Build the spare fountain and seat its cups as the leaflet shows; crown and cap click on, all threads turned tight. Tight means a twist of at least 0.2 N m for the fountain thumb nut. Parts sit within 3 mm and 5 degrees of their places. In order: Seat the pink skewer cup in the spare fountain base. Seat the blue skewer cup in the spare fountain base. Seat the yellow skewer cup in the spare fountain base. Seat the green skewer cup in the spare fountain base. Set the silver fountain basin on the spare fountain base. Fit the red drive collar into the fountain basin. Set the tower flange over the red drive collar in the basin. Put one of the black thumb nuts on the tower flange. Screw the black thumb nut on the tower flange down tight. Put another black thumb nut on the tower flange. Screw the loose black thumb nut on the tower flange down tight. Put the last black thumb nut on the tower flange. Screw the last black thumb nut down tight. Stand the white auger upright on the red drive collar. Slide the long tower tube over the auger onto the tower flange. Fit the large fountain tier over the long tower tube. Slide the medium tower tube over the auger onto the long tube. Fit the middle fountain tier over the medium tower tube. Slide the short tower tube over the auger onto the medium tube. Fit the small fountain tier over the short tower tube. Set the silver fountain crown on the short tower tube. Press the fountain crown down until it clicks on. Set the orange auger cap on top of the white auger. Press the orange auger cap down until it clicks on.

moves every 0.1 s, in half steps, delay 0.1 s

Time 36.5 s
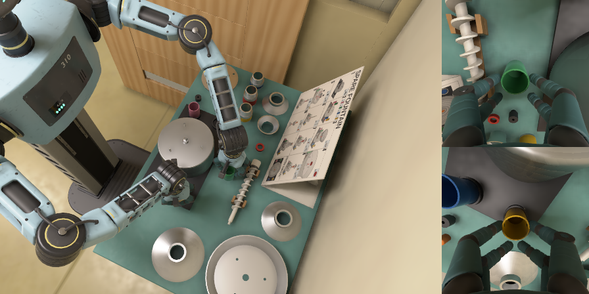C565 R469767326501600501600499509035t519475631i519526631m481511627r481489627e418679279 L512769355500600500409500542037t519526631i519473631m481473631r481527631e484679417

Rt500490500i500509499m500516502r500485502 Lt500497498i500506498m500504498r500497498
Ri500509499m500517503r500483503 Lt500493497i500512496m500507497r500493497
Rt500496500i500504500m500516503r500485503 Lt500492497i500514496m500510497r500490497
Rm500510502r500490502 Lt500490498i500514497m500509498r500490498
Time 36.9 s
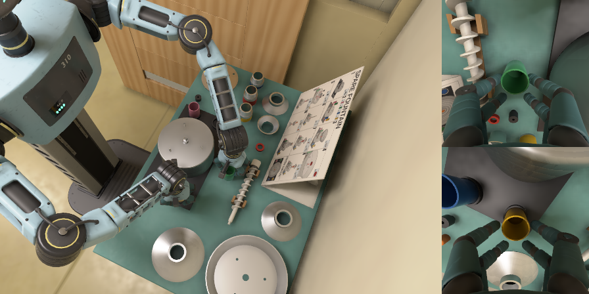C565 R469767326501600501600499509050t519467631i519533631m481522629r481478629e418679279 L512769355500600500409500542035t519525631i519474631m481479630r481521630e484679417

Ri500498500m500506501r500494501 Li500514496
Lr500497499
hold
hold
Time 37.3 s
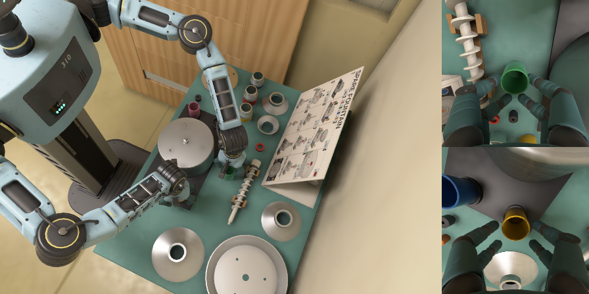C565 R469767326501600501600499509051t519467631i519533631m481532631r481468631e418679279 L512769355500600500409500542034t519524631i519474631m481488628r481512628e484679417

R498474499 L501474503
R499450493501500498500m500501500e493468484 L503450511500502500500
R506430464501500489500 L519428540500506500500
R511430431502500476500t500506500i500494500m500494500r500506500 L532424573500512500500
R517446400503500465500t500512500i500488500m500488500r500512500 L544438605500516500500
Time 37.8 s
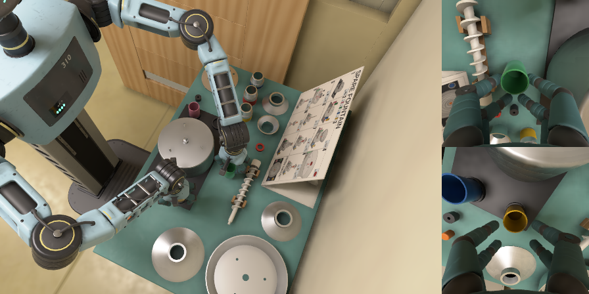C565 R470761324502600502600498509051t519467631i519533631m481533631r481468631e416675277 L513763357500600500410500543034t519524631i519474631m481488628r481512627e485675420

R519468380503500458500t500512500i500488500 L545456624500516500500
R522486370503500454500t500502500i500498500m500498500r500502500 L527470637502518501500e497468608
R522498368501500453500t500505498i500492498m500493498r500507498 L501476641502518501500e488468619
R522504368502500451500t500502500i500499500m500499500r500501500 L466480634502518501500
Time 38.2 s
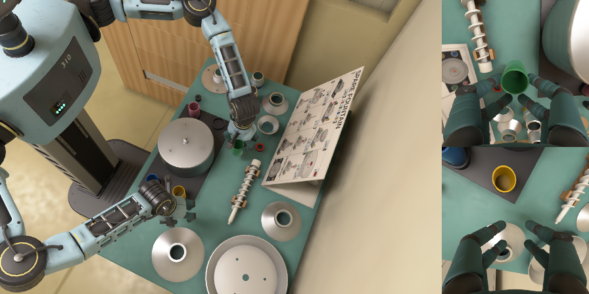C565 R474754307524597504597476509029t519478631i519523631m481523631r481478631e402671265 L520755375501600499414501551034t519524631i519474631m481488628r481512627e486669437

R522510368502500451500t500506499i500493499m500493499r500507499e416514469 L434486626502518501500
R524514367502500451500t500507499i500491498m500491498r500509498 L416504613502516501500
R528520369502502451500t500501500i500499500m500500501r500500501 L412526600502516501500
R535534373503502454500t500503499i500495499m500496499r500504499 L434546568
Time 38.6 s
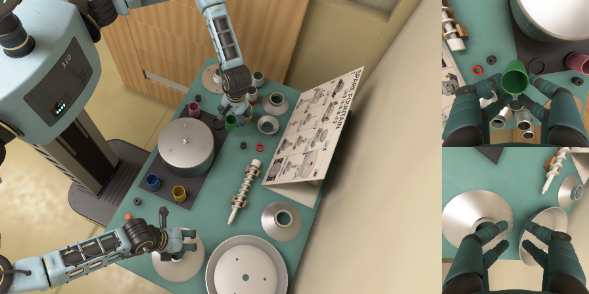C565 R479755285549587506587451508020t519482630i519518630m481518630r481483630e387673259 L513752396501600499420501560034t519524631i519474631m481488628r481512627e481665458

R541544383503500458500t500497502i500503502m500503502r500496502 L462554538501508503500
R541548411500500468500t500498501m500502501 L484544516
R536546444498502478500 L494530506
R526534474498502487500t500499500 L496514503
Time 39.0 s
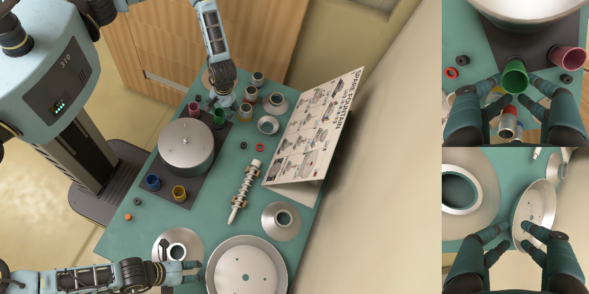C565 R485761266568573507573432507019t519482631i519517631m481517631r481482631e385677259 L505760405500600500423501564034t519524631i519474631m481488628r481512627e478667466

R515522490i500501500e519520511
hold
hold
hold
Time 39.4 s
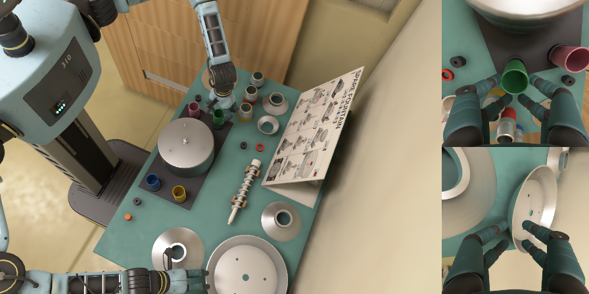C565 R489766263571570506569428507022t519481631i519519631m481518631r481481631e389681261 L505762405500600500423500564034t519524631i519474631m481488628r481512627e478668465

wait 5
R498500503
hold
hold
R498498503
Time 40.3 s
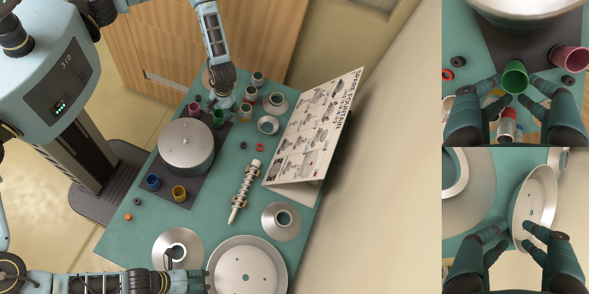C565 R489766263571570506569428507022t519481631i519519631m481519631r481481631e389681261 L505762405500600500423500564034t519524631i519474631m481488628r481512627e478668465

hold
hold
hold
R511520504e514524512 L497506501498500499500
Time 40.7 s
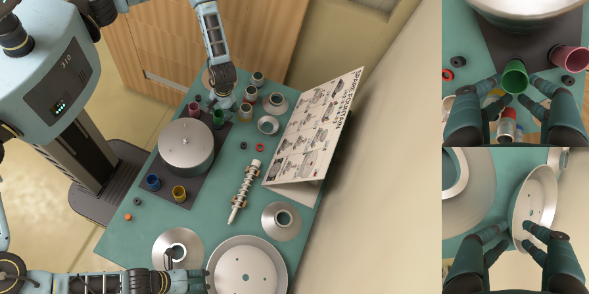C565 R489766263572570506569428507022t519481631i519519631m481519631r481481631e389681261 L505762405500600500423500564034t519524631i519474631m481488628r481512627e478668465

R526542508501500498500 L495512502
R530552508 L496522503499500497500
R525546505 L496528503
R515528502 L497526501
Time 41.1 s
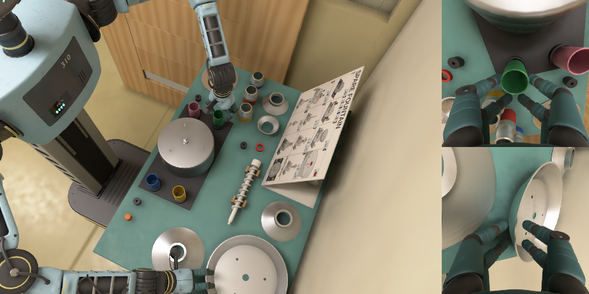C565 R493772264572569507569428507022t519481631i519519631m481519631r481481631e391687264 L505764405501600499423501564034t519524631i519474631m481488628r481512627e478668465

R506514501 L497520501
hold
hold
hold
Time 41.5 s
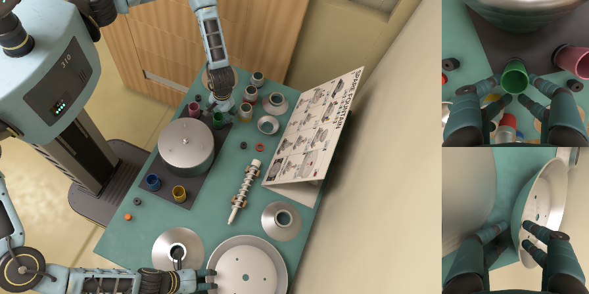C565 R495775264572569507569428506022t519481631i519519631m481519631r481481631e393692266 L504768405501600499423501564034t519524631i519474631m481488628r481512627e478670464

hold
Rt500505500i500495500m500495500r500506500 Lt500496499i500508498
Lt500499500i500499500
Rt500505500i500495500 Lt500502500i500498500m500498500r500502500
Rt500505500i500495500m500495500r500506500 Lt500504500i500496500m500495500r500505500
Rt500505500i500495500m500495500r500506500 Lt500510500i500491500m500485502r500515502
